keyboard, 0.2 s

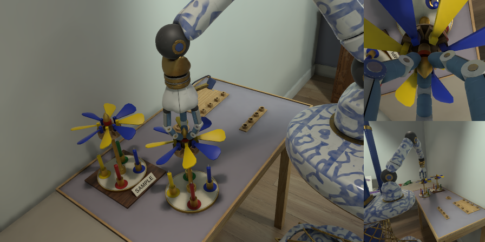R -49 536 680, 0 100 0, 0 0 -100, 10, tips 0 -13 147, 12 7 146, -11 6 146. Base. Camera 761, -6 59 81, 99 10 0

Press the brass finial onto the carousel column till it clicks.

> r3 x10 thumb 0 1 -1 index -1 0 -1 middle 1 -1 -1
